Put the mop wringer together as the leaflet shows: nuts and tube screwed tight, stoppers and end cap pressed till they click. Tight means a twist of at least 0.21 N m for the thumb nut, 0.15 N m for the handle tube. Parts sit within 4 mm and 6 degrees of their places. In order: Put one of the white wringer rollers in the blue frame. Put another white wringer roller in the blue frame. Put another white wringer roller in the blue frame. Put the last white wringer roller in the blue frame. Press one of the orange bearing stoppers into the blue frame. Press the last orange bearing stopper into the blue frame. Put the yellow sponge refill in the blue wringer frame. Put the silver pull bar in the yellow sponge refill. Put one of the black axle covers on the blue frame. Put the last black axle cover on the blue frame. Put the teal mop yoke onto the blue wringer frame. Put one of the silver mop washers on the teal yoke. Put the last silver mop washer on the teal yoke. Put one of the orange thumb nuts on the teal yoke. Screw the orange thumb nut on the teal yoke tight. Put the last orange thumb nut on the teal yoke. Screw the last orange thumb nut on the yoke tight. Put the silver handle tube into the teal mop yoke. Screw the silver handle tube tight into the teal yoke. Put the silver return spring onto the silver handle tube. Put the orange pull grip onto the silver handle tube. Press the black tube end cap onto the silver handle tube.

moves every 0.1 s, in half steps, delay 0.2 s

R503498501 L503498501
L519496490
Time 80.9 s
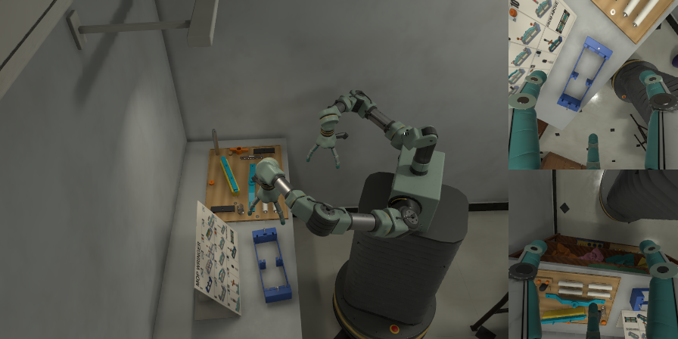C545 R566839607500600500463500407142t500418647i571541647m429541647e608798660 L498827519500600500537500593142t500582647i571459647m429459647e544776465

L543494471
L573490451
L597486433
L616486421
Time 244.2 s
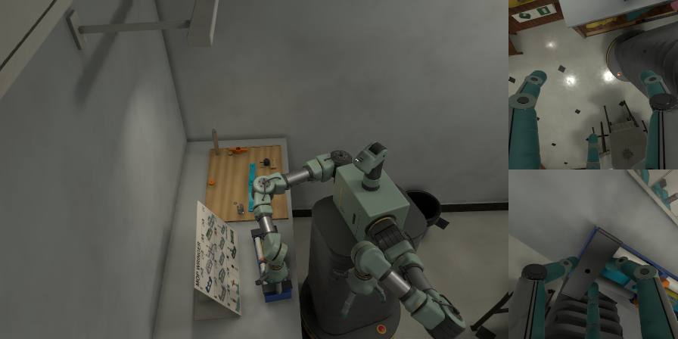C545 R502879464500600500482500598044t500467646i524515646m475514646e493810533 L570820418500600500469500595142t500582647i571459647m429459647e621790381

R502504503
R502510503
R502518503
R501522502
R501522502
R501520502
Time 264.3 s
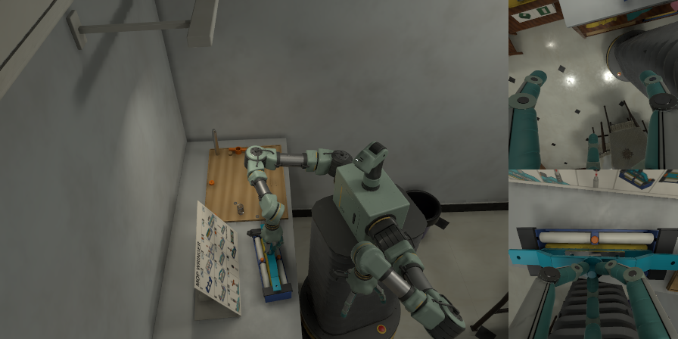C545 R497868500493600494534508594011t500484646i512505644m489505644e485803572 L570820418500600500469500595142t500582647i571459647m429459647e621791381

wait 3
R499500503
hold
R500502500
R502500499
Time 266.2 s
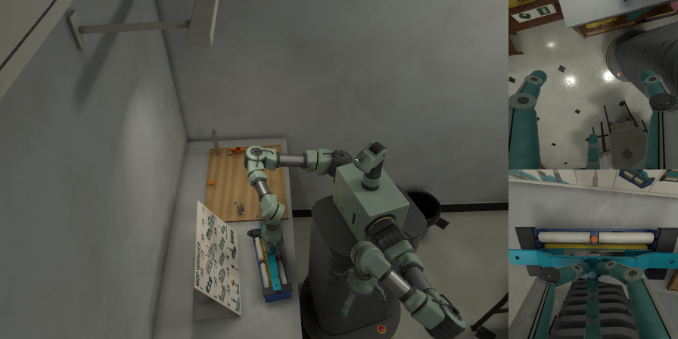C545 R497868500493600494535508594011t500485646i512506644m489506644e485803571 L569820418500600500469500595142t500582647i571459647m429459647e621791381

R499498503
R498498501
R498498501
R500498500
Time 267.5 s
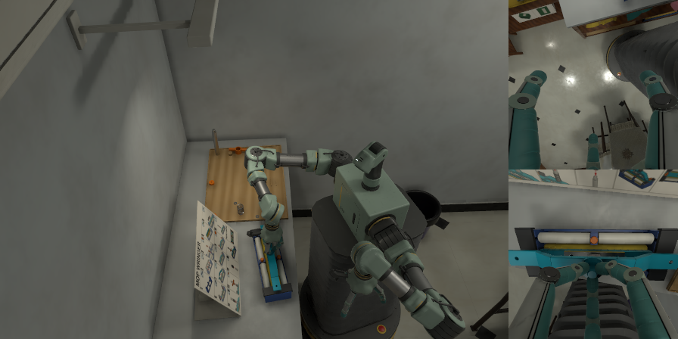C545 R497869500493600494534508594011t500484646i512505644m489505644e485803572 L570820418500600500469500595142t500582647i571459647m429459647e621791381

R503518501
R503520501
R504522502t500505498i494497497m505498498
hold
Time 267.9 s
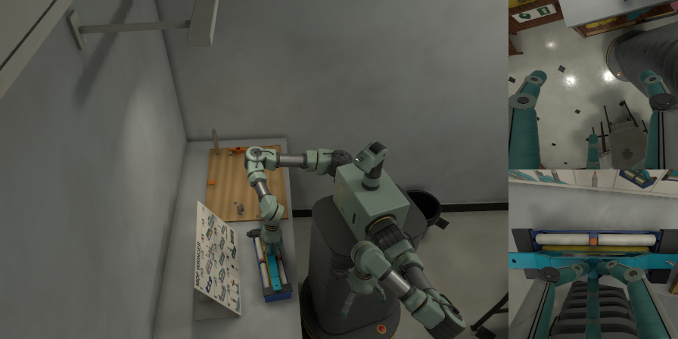C545 R497871500492599493535509593011t500486645i512506644m489506644e485805572 L570820418500600500469500595142t500582647i571459647m429459647e621791381

hold
R504508502
R504496502
R504486502
R504474502
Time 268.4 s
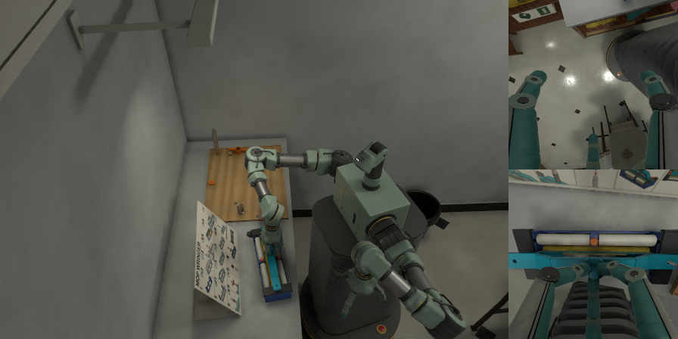C545 R497871500492599493535509593011t500486644i512507644m489507643e485805572 L570820418500600500469500595142t500582647i571459647m429459647e621791381

R504464502
R507460503m505496497
R517464503
R525470505500498500500i494497498
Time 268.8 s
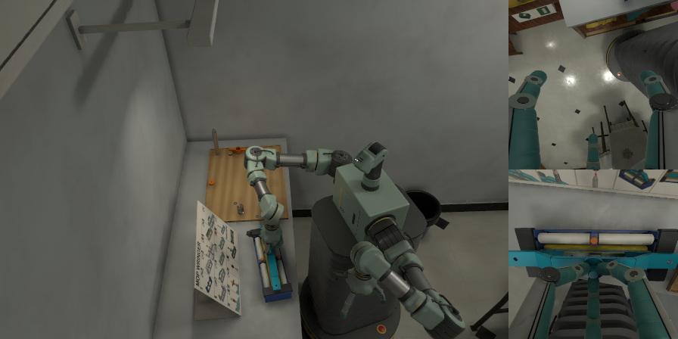C545 R497867500493600494534508594012t500486645i512507644m489507644e486801572 L569820418500600500469500595142t500582647i571459647m429459647e621791381

R529486505
R525502505
R517508503
hold
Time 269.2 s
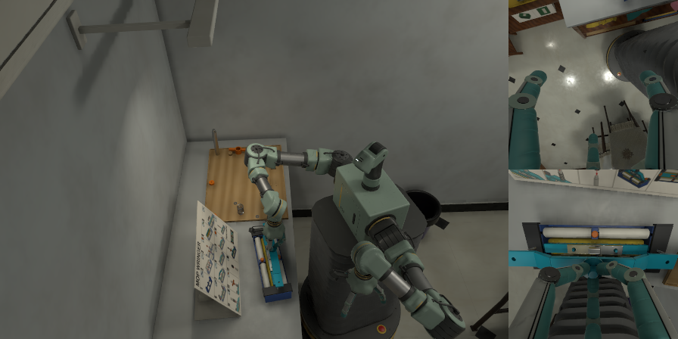C545 R501863501493600494534508594012t500486645i512507645m489506644e486799571 L570820418500600500469500595142t500582647i571459647m429459647e621791381

R504500502499500498500
hold
hold
hold
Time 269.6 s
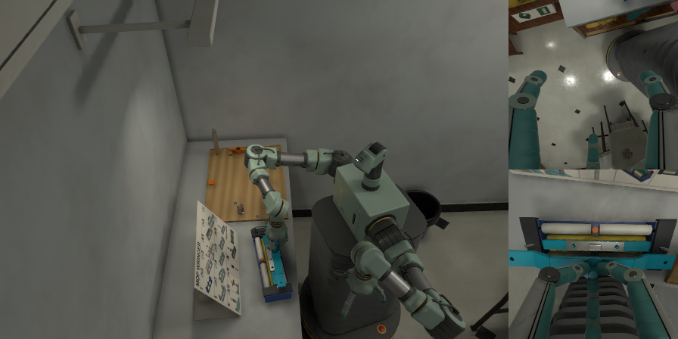C545 R502864501494600494534508594011t500486645i512507645m488506644e486800571 L569820418500600500469500595142t500582647i571459647m429459647e621791381

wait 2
R487496502i495496497m506498497
R473496503
R468498502503500501500
R472504502
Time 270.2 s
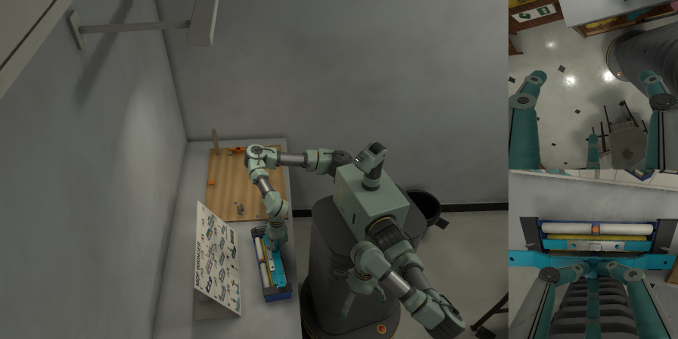C545 R501864501494600494534508594011t500486645i512507645m489507644e486800572 L570820418500600500469500595142t500582647i571459647m429459647e621791381

R484506501
R494508502
R499508503
R499508503
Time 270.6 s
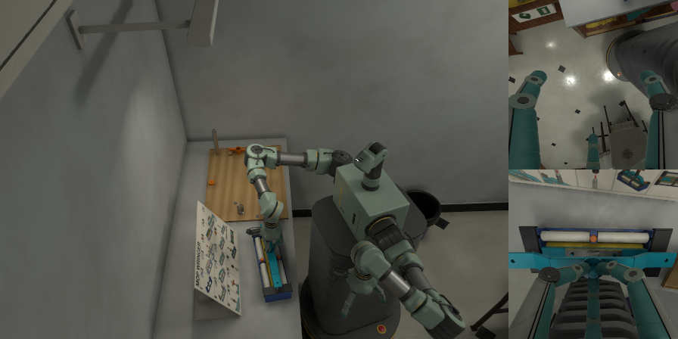C545 R497865501494600495533506594011t500486645i512507645m489507644e486800572 L569820418500600500469500595142t500582647i571459647m429459647e621791381

hold
R501502502
hold
hold
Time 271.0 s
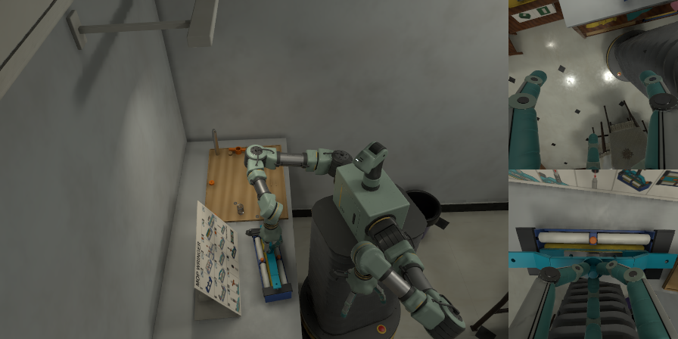C545 R496867501494600495533506594011t500486645i512507645m489507644e485802572 L570820418500600500469500595142t500582647i571459647m429459647e621791381

hold
R502502503
R502510503
R502516503
R501518502m505496498
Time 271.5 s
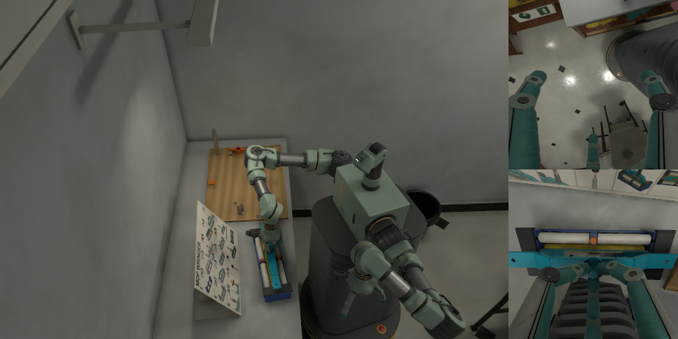C545 R496867500494600495534506594011t500486645i512507645m489507644e485802572 L570820418500600500469500595142t500582647i571459647m429459647e621791381

R501516502
R501514502
R502512503
R502512503
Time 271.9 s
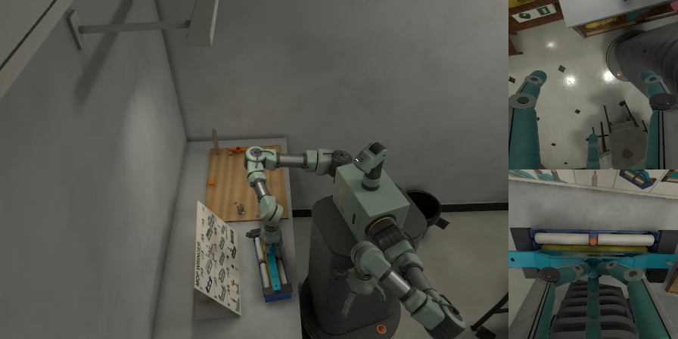C545 R496870500494600495534507594011t500486645i512507645m489506644e485804572 L569820418500600500469500595142t500582647i571459647m429459647e621791381

hold
hold
R502510503
R502506503
R502504503
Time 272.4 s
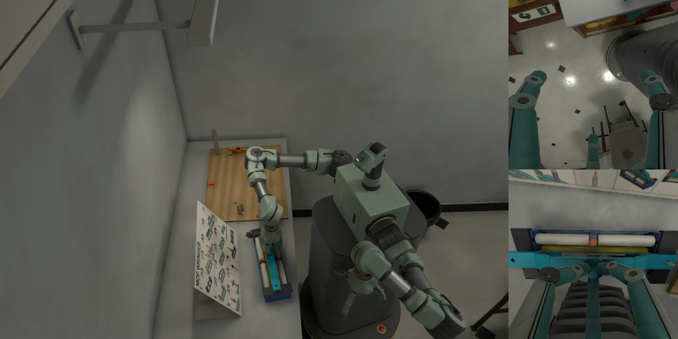C545 R496871500493600495534507594011t500486645i512507645m489506644e485804572 L570820418500600500469500595142t500582647i571459647m429459647e621791381

R502500503
hold
hold
R505500504500498500500
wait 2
R504502502500498500500
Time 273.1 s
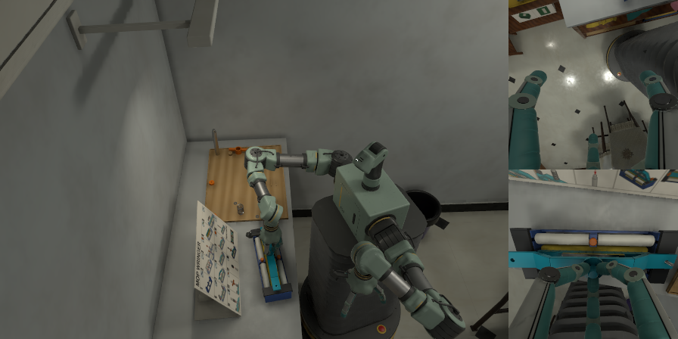C545 R496870501494600495533507594011t500486645i512507645m489506644e485804572 L570820418500600500469500595142t500582647i571459647m429459647e621791381

hold
Rt499505498i495497498m506497497
R504504502
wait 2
R505500504
R503498505
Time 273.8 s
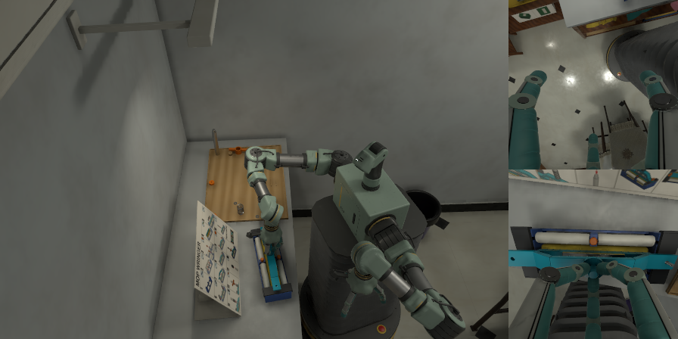C545 R497870500493600495532507594011t500486645i512507645m489507644e485804572 L570820418500600500469500595142t500582647i571459647m429459647e621791381

R502494503
R502492503
hold
hold
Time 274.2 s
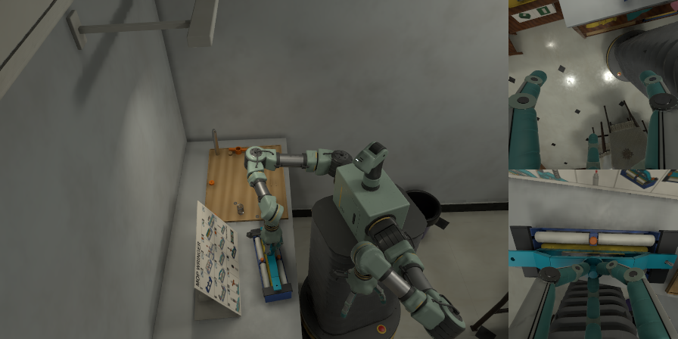C545 R497870501494600495532507594012t500486645i512507645m489507644e485804572 L569820418500600500469500595142t500582647i571459647m429459647e621791381

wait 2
R501498502
R501502502
hold
R503504501503500501500
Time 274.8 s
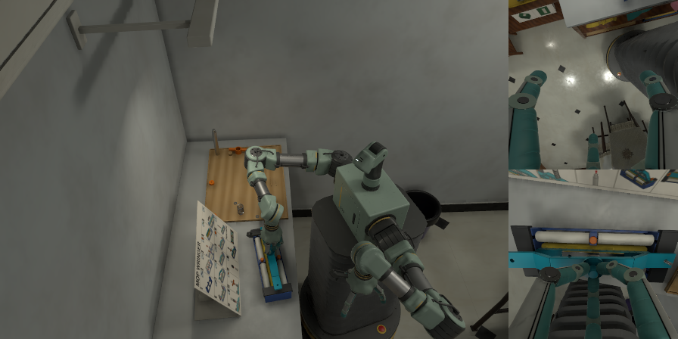C545 R497870501494600495532507594012t500486645i512507645m489507644e485803572 L569820418500600500469500595142t500582647i571459647m429459647e621791381

R503502501
R503504501503500501500
R501504502503500501500
R501504502
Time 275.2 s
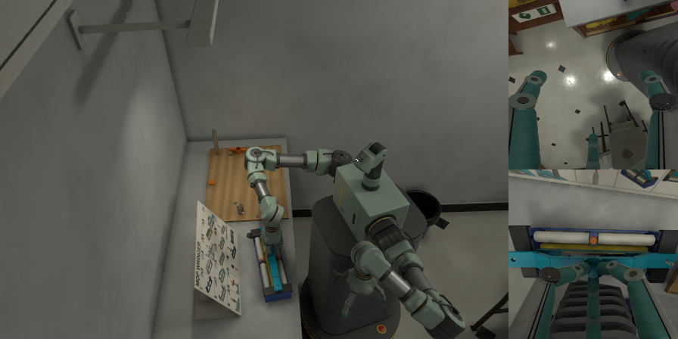C545 R497871500494600496532506595012t500486645i512507645m489507644e485804571 L570820418500600500469500595142t500582647i571459647m429459647e621791381

hold
hold
hold
R503500501503500501500
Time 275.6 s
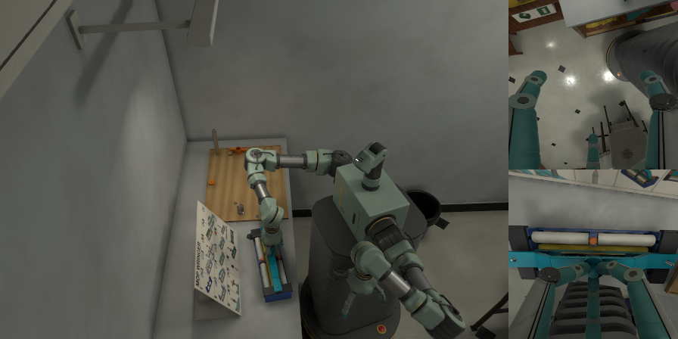C545 R497872500493600497532505595012t500486645i512507645m489507644e485804570 L569820418500600500469500595142t500582647i571459647m429459647e621791381

R503504501504500502500
R503504498505500504500
R503504498505500504500
R503504498
R503504501504500502500
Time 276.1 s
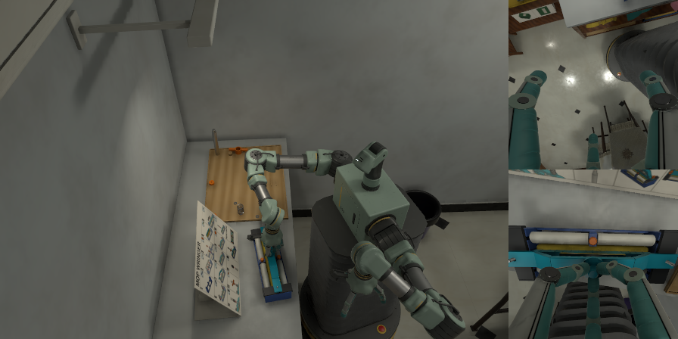C545 R497873500493600499532503595012t500486645i512507645m489507644e485804568 L569820418500600500469500595142t500582647i571459647m429459647e621791381

hold
R502502503
hold
hold
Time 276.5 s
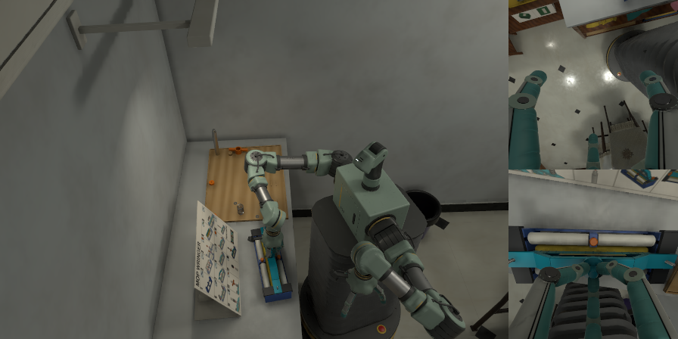C545 R497873500491600502532501595011t500486645i512507645m489507644e485803566 L570820418500600500469500595142t500582647i571459647m429459647e621791381

R502500503t500502499i498498499m503498498
R502498503t500499500i499500500m500500501
R502494503t500498500i501501500m499501500
R502490503t500497500i502502500m497502500
R502478503t500497500i503502500m496502500
R501466504t500494500i506503500m494504500
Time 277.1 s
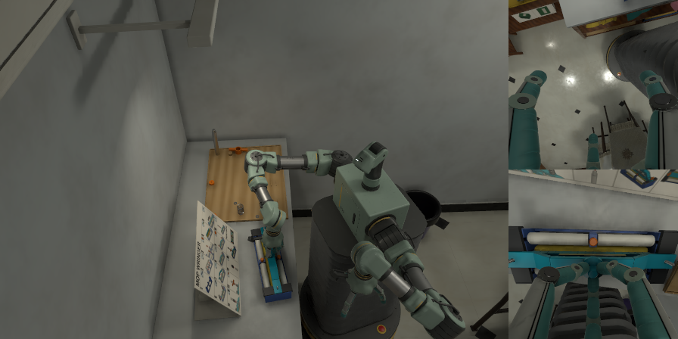C545 R497873500491600502532501595014t500484645i513507646m489507645e485803566 L569820418500600500469500595142t500582647i571459647m429459647e621791381

R493450519500508500500t500494501i506503501m493504502
R483438540499518498500t500495501i505503501
R471436572498528497500t500489501i511506501m489506502
R459442601498534497500t500495501i505503501m495503501
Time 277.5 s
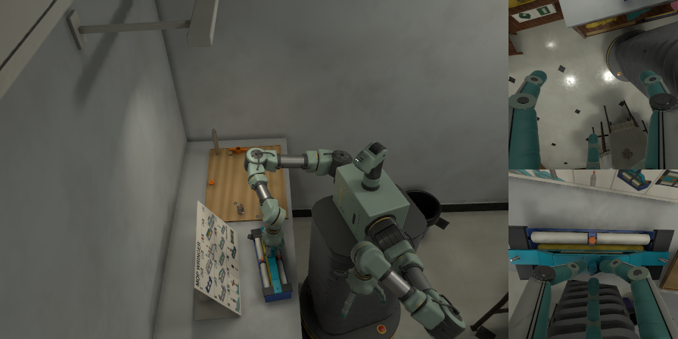C545 R497867501491600502534501594028t500477646i519511646m482511645e486798569 L570820418500600500469500595142t500582647i571459647m429459647e621791381

R449458622498538497500t500489500i510506500m490506500
R444474633499542496500t500497500i503502500m496502500
R445494637499544496500t500490500i509505500m490505500
R448512638499546496500t500497500i503502500m497502500
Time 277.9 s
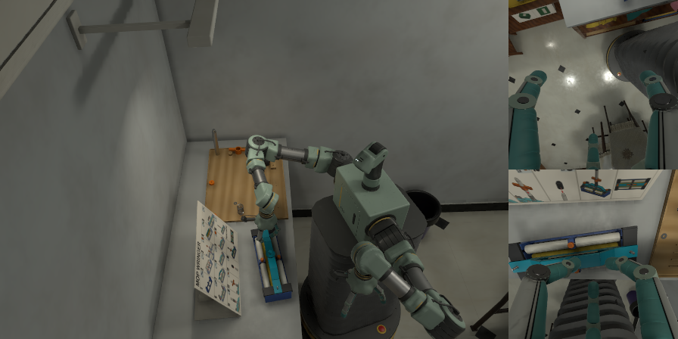C545 R491859515493600502550502587045t500469647i526515647m474515647e488795583 L570820418500600500469500595142t500582647i571459647m429459647e621791381

R456530637498546497500t500490500i509505500m491505500
R470546635497546495500t500484500i514508500m486508500
R486558634498546497500t500477500i520512500m480512500
R499566628498542497500t500474500i523513500m477513500
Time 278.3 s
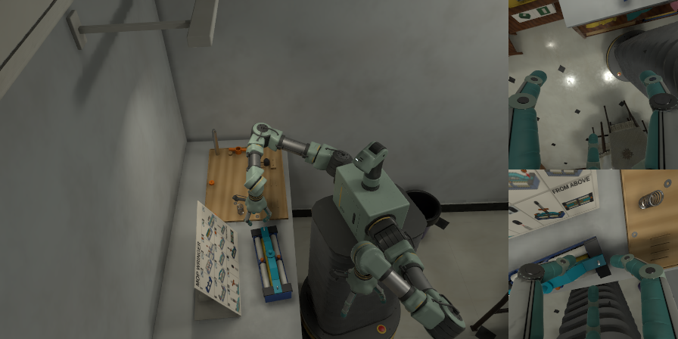C545 R481861541497600502573501568066t500459647i535520647m465520647e495800611 L569820418500600500469500595142t500582647i571459647m429459647e621791381

R506568614496538498500t500474499i524514499m476514499
R509568597497534499500t500479500i520511499m480511499
R508562574499526498500t500489500i512507499
R507556550500516500500t500496500
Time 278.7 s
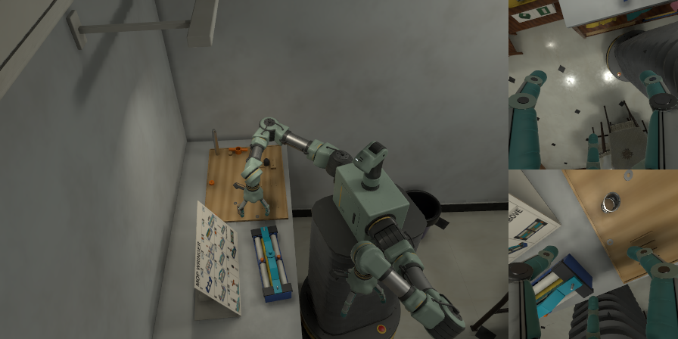C545 R480873561500600500587500548131t500426647i563536647m437537647e505809629 L569820418500600500469500595142t500582647i571459647m429459647e621791381

R504536528t500499499
R504518514
Rt500499500
hold
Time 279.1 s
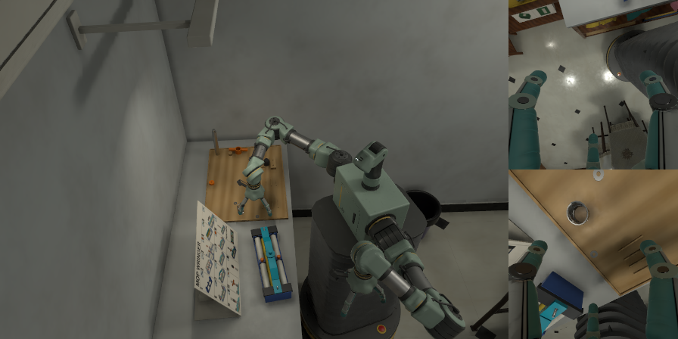C545 R481881570500600500592500540142t500418647i571541647m429541646e509813634 L569820418500600500469500595142t500582647i571459647m429459647e621791381

hold
hold
hold
hold
R502498499
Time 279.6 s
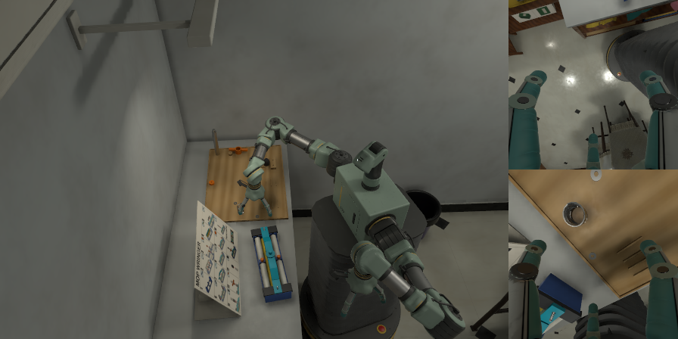C545 R481882570500600500592500540142t500418647i571541647m429541646e509813634 L569820418500600500469500595142t500582647i571459647m429459647e621791381

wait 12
R513510501501500494500t500505500i496498500m504498500
R526524502503500491500t500512500i489494500m511494500
R537534505506500484500t500511500i490494500
R540540502506500484500t500509500i491494500m510494500
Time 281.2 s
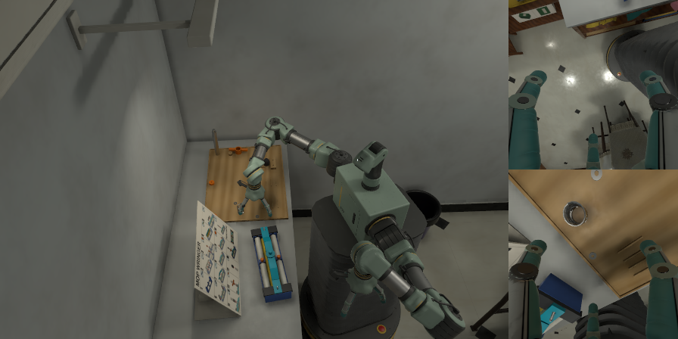C545 R482883570501600500592499540142t500421647i569540647m431540647e508814634 L569820418500600500469500595142t500582647i571459647m429459647e621791381

R535542503506502484500t500506500i491494500m510494500
R530546502506502487500t500506500i490495500m510494500
R519542504t500506500i490495500m510494500
R511536502t500507500i490495500m510494500
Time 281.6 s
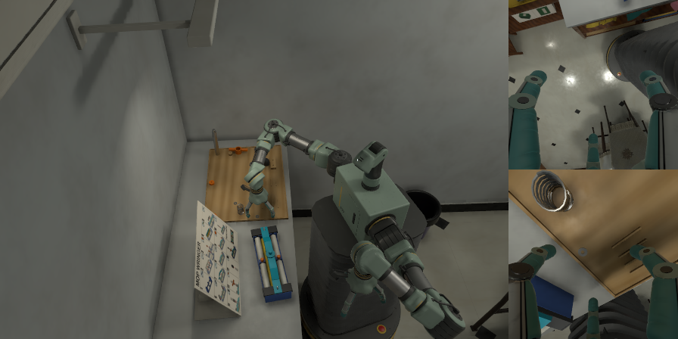C545 R488889570509599504591490540117t500432647i557533647m443533647e507816632 L569820418500600500469500595142t500582647i571459647m429459647e621791381

R506522501t500507500i490494500m510494500
R508518504t500508500i490494500m510494499
R510516508t500510500i496498500m504498500
R512514514t500512500i496497499m504498499
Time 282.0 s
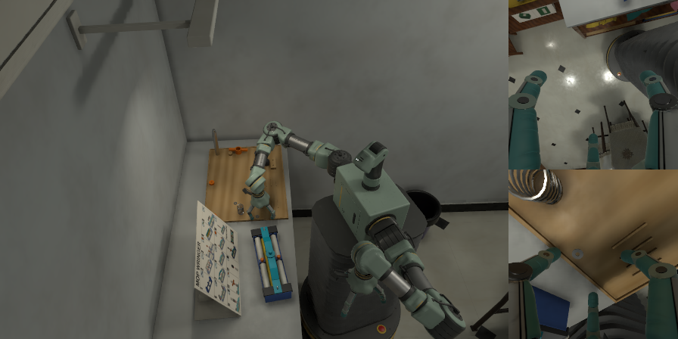C545 R489894570510599504592489539091t500439646i543525647m457525647e507818632 L570820418500600500469500595142t500582647i571459647m429459647e621791381

R515512523t500514500i497498498
R519512533t500515501i497498499
R520510537t500505501m502499500
R516508535t500503500i494497499m506497499
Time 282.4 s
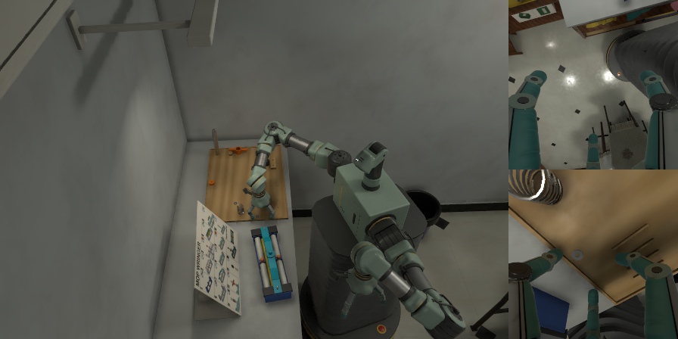C545 R490894571509599504591490539079t500445646i538522646m462522646e509819634 L569820418500600500469500595142t500582647i571459647m429459647e621791381

R512504526t500505500i490494498m510494498
R509504518502500496500t500508500i490494498m510494498
Rt500507500
R506502508t500506499i498499499m503498499
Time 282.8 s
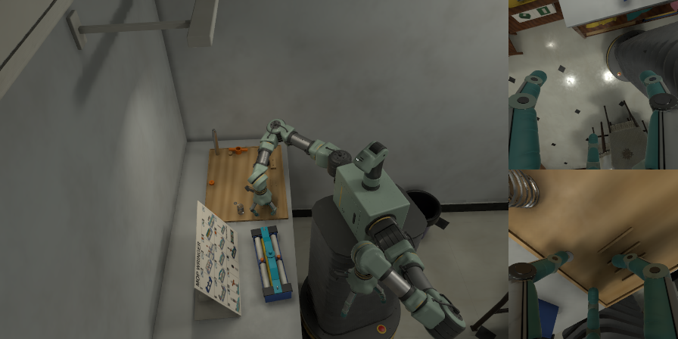C545 R492895576511599504591488539067t500451646i533519645m467519645e511819636 L570820418500600500469500595142t500582647i571459647m429459647e621791381

Rt500503499i510506502m490506502
R503502505
hold
hold
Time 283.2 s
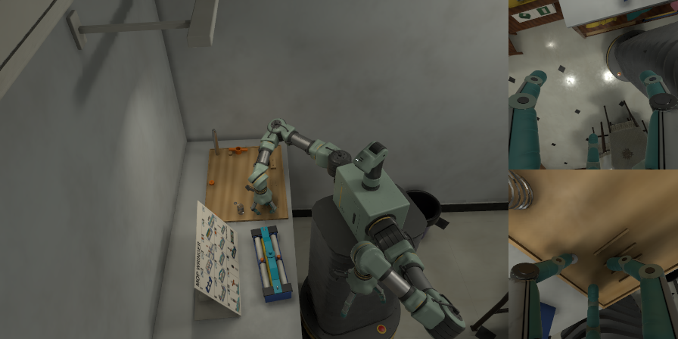C545 R493896577512599505591487539057t500457645i529517644m472516644e512819637 L569820418500600500469500595142t500582647i571459647m429459647e621791381

hold
hold
hold
R503498501
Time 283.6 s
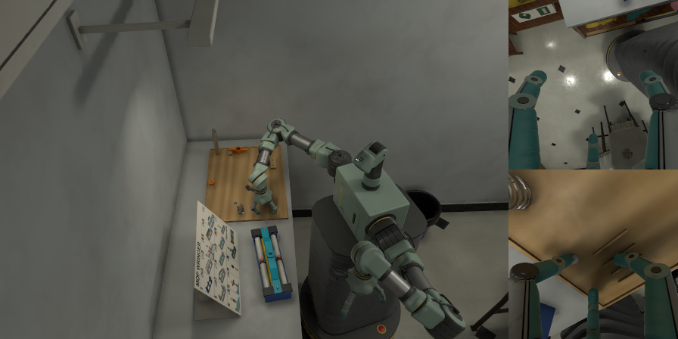C545 R493896577512599505591487539070t500457645i537521646m463522646e512819637 L569820418500600500469500595142t500582647i571459647m429459647e621791381

R502494499t500500501
R502484499
R499474498500496500500t500504496i497498495m503498495
R482472495496484508500t500508492i490494487m510494487
R467476493493468514500t500511488i490494488m510494488e497482499
R458482494491460518500t500511491i491495492m509495492
